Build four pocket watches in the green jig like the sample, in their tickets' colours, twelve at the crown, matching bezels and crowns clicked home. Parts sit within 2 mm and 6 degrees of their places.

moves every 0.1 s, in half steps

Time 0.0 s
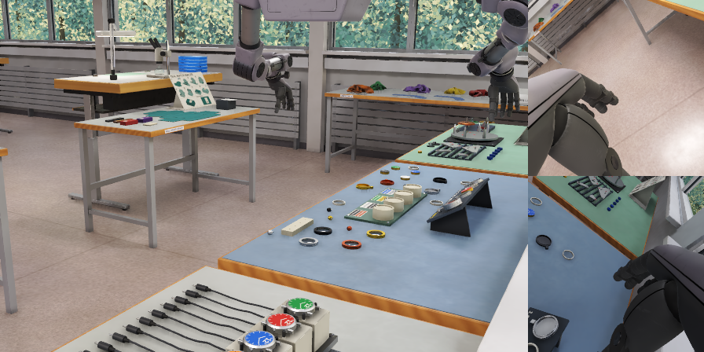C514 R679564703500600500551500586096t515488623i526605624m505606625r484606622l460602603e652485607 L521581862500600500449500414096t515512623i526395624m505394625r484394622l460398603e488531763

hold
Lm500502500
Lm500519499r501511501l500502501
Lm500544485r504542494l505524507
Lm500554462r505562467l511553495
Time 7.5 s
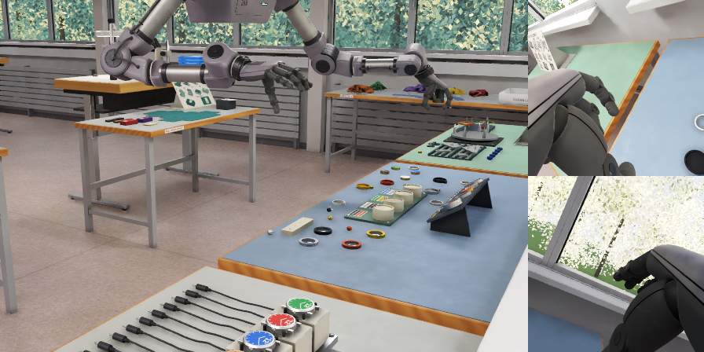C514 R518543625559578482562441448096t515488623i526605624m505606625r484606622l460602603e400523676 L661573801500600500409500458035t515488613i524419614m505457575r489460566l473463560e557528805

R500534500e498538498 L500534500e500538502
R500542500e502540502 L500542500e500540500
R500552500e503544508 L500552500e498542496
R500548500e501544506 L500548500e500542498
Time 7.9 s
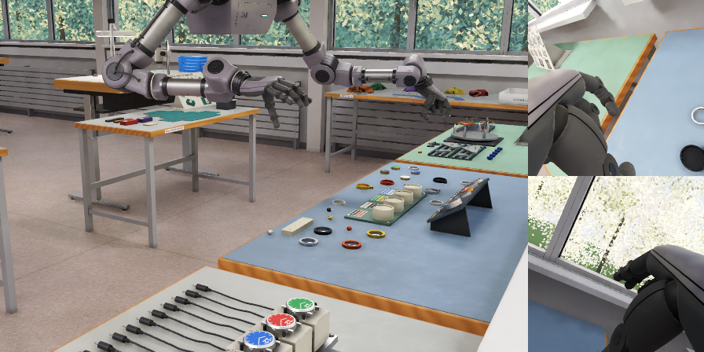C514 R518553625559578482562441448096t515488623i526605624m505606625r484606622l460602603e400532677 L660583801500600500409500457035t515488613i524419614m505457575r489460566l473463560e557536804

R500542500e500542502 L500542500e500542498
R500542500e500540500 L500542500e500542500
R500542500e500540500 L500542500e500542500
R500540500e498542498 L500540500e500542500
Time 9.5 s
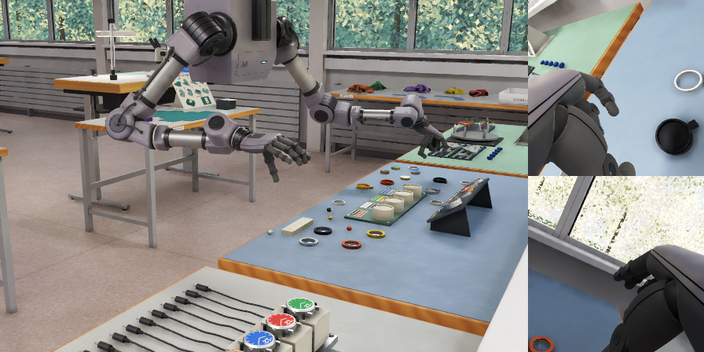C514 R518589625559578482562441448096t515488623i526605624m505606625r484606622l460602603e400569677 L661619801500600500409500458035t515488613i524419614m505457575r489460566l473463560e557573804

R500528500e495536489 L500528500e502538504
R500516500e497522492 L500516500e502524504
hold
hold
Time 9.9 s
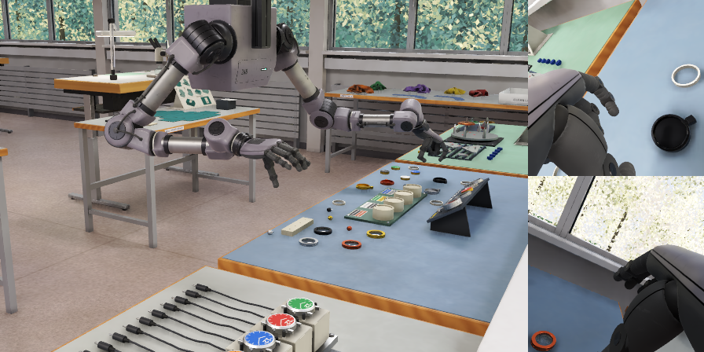C514 R518592625559578482562441448096t515488623i526605624m505606625r484606622l460602603e399574676 L661622801500600500409500458035t515488613i524419614m505457575r489460566l473463560e557578805

hold
hold
hold
L502500496
L507504489500502500500
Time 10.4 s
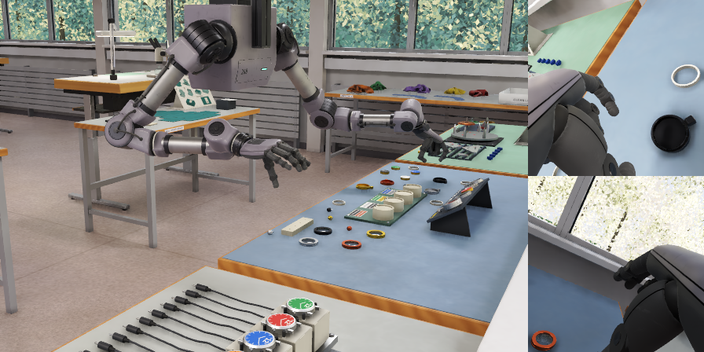C514 R518592625559578482562441448096t515488623i526605624m505606625r484606622l460602603e399574676 L661622801500600500409500458035t515488613i524419614m505457575r489460566l473463560e557578805

L514518479
L517534471500504500500
L519542466500506500500
L519544468
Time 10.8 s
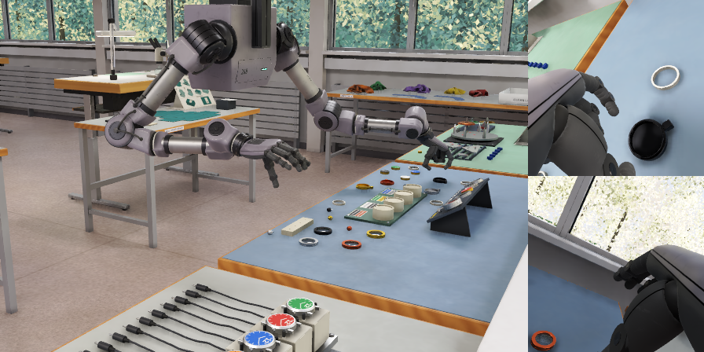C514 R518592625559578482562441448096t515488623i526605624m505606625r484606622l460602603e400574676 L665629794500600500408500461035t515488613i524419614m505457575r489460566l473463560e560579796

L514542475500502500500
L508538485500502500500
L503532494
L502522500
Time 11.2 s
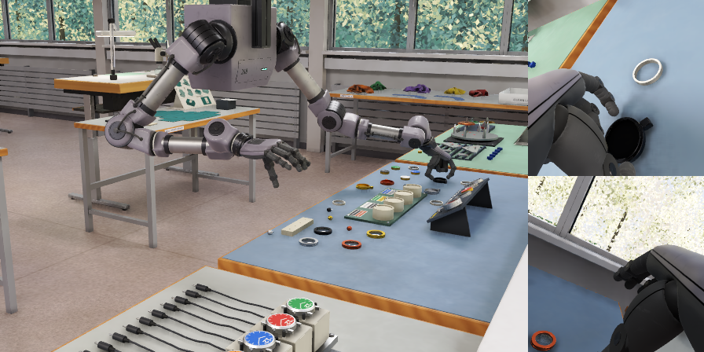C514 R518592625559578482562441448096t515488623i526605624m505606625r484606622l460602603e400574676 L666636791499600500408499462035t515488613i524419614m505457575r489460566l473463560e563578790

L502514500
L500508500
L498504500
hold
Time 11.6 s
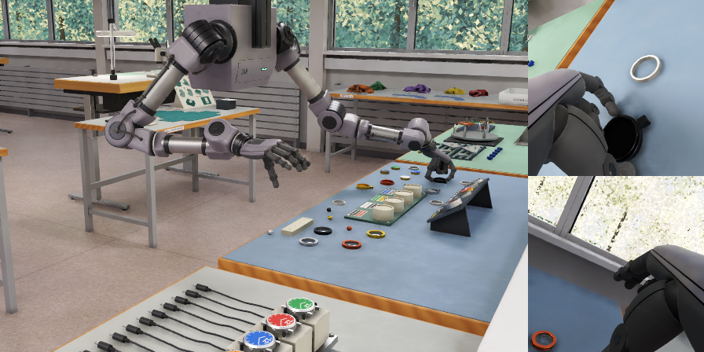C514 R518592625559578482562441448096t515488623i526605624m505606625r484606622l460602603e400574676 L666638792500600500408499462035t515488613i524419614m505457575r489460566l473463560e563578789

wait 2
Lt500497495i500503495
Lt500495495i500505495
Lt500495497i500505497
Lt500495499i500505499
Lt500495500i500505500
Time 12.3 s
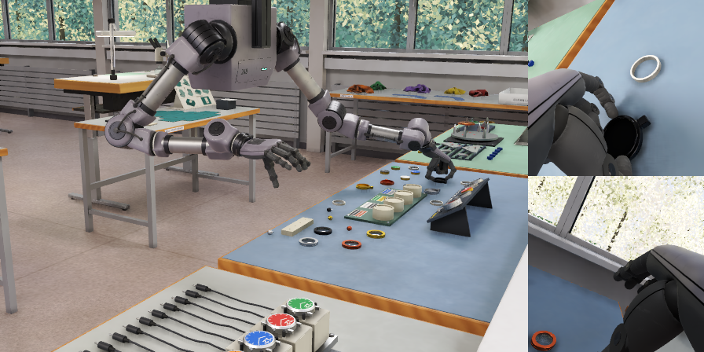C514 R518592625559578482562441448096t515488623i526605624m505606625r484606622l460602603e400574676 L666638791500600500408500462027t515483609i523425610m505457575r489460566l473463560e563578789

Lt500496499i500502499m500500499
Lt501493498i500504498m500500497r500500498l500500498
L500502500t501492498i500505498r500500497
Li500507498m500500497r500500497l500500497
Lt501492498m500500497r500500497
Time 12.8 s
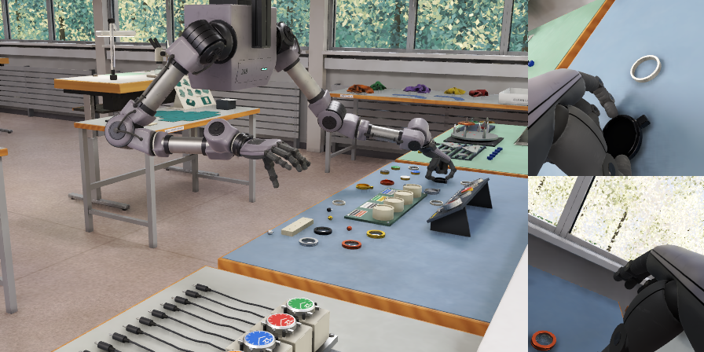C514 R518592625559578482562441448096t515488623i526605624m505606625r484606622l460602603e400574676 L666638792500600500408500462027t515482609i524424609m505456571r489460563l473463557e563578789

Lt501491498i499508498m500500497r500500497l500500498
Lt501490498i499509498m500500497r500500497l500500498
hold
L500498500t501489498i499510497m500500497r500499498l500499498
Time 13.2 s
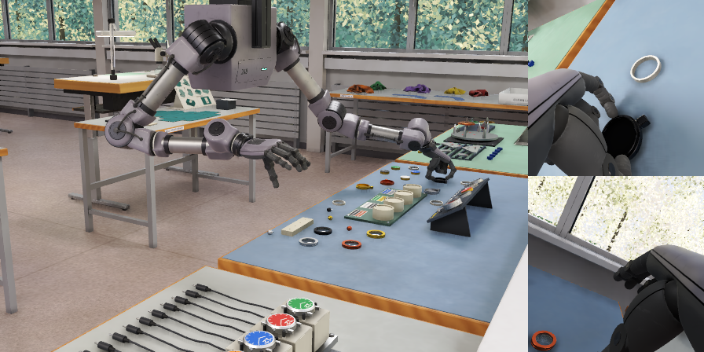C514 R518592625559578482562441448096t515488623i526605624m505606625r484606622l460602603e400574676 L667638792500600500408500462027t515482609i524424610m505456568r489460560l473463555e563578789

L500494500t501488497i499511496m500500497r500499498l500499498
L500486500502502498500
L500476500m500499498r500499498l500499498
L497466494500504500500
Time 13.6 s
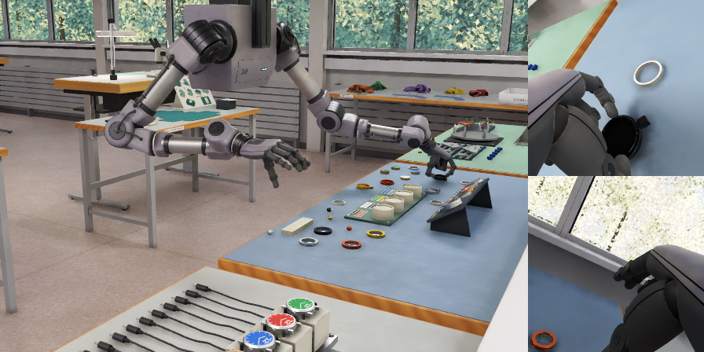C514 R518592625559578482562441448096t515488623i526605624m505606625r484606622l460602603e400574676 L666636791500600501407501462027t515482609i524424610m505456564r488459558l473461552e562579790

L490454483500512502500
L477452466500526502500t502488497m500499499r500499499l500499499
L463458446500542500500
L451472427500556500500
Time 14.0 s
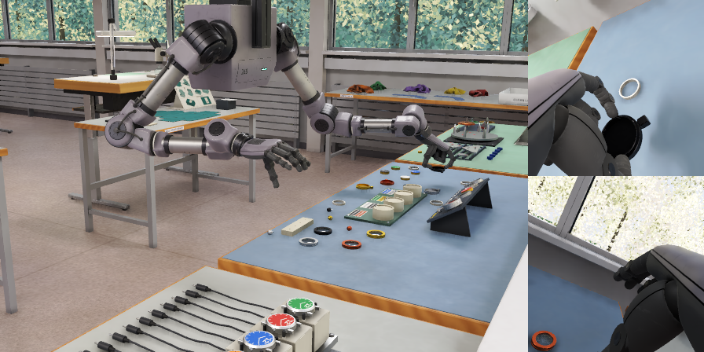C514 R518592625559578482562441448096t515488623i526605624m505606625r484606622l460602603e400574676 L660625782501600501401501486028t515482609i524424610m505455563r488457556l472460551e557581795

L440490412498566502500
L435498399498574502500
L433500399498574500500
L433500399498574500500
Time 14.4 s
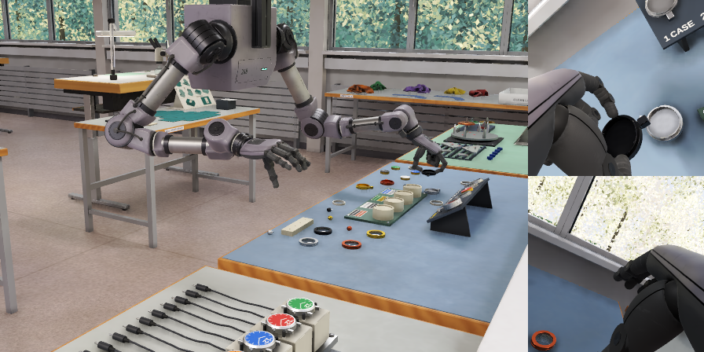C514 R518592625559578482562441448096t515488623i526605624m505606625r484606622l460602603e400574676 L646624761501600501408500539028t515482609i524424610m505455563r488457556l472460551e548586796

L433502399498576502500
L435502401500576502500
L434500397500578502500
L436500397498576502500
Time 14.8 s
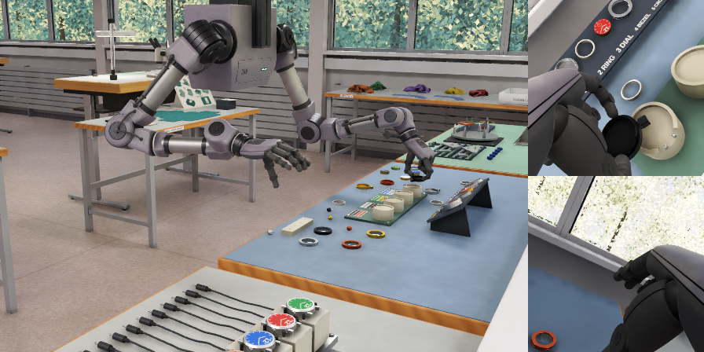C514 R518592625559578482562441448096t515488623i526605624m505606625r484606622l460602603e400574676 L632624740501600501443499582028t515482609i524424610m505455563r488457556l472460551e545589789

L435500399498574502500
L433500399498576502500
L434500397498576502500
L434500397500576502500
